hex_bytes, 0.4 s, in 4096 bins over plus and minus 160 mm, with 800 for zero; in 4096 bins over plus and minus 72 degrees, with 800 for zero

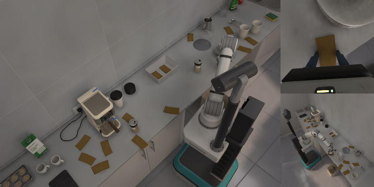R 544 1522 1371, 0 100 0, 99 0 11, 59. Base. Camera 1534, -8 80 60, 99 11 0

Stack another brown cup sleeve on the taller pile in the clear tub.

8048016CC7F98028078F8800800800
